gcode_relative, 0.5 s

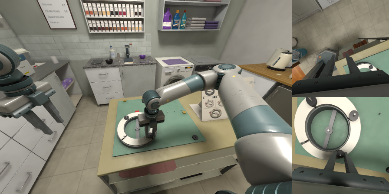R 450 -131 897, 0 0 -100, 0 -100 0, 31. L 471 273 1090, 0 0 -100, 94 -34 0, 44. Base. Camera 140 -21 1417, 78 -21 -60, -26 -97 0

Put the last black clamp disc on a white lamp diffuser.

T1 G91 G1 X-2.1 Y-9.3 Z25.9 A0.0 B0.0 C0.0 S43.6
